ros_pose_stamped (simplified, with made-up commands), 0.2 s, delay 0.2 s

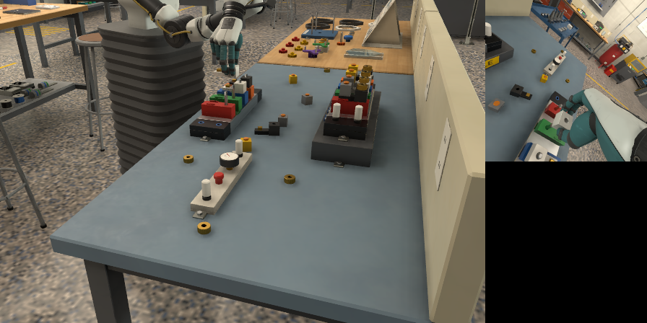R 607 -261 155, 0 0 -100, 33 -94 0, 24, tips 14 26 124, 24 65 125, 6 66 125, -10 43 56, -22 41 51. Base. Camera 1371 -1189 479, -55 70 -46, 79 61 -1
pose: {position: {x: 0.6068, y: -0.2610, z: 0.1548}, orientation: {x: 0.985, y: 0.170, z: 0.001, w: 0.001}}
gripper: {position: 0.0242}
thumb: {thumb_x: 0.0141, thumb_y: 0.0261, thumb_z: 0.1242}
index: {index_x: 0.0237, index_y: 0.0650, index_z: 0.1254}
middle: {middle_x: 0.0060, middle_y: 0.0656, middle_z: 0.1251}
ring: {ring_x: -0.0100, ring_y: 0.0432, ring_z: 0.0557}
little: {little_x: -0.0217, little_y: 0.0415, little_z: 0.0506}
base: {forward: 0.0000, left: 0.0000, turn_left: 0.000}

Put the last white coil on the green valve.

pose: {position: {x: 0.6093, y: -0.2637, z: 0.1529}, orientation: {x: 0.985, y: 0.170, z: 0.000, w: 0.000}}
gripper: {position: 0.0096}
thumb: {thumb_x: 0.0169, thumb_y: 0.0532, thumb_z: 0.1151}
index: {index_x: 0.0214, index_y: 0.0513, index_z: 0.1211}
middle: {middle_x: 0.0060, middle_y: 0.0521, middle_z: 0.1199}
ring: {ring_x: -0.0101, ring_y: 0.0435, ring_z: 0.0555}
little: {little_x: -0.0213, little_y: 0.0415, little_z: 0.0506}
base: {forward: -0.0019, left: 0.0031, turn_left: -0.005}
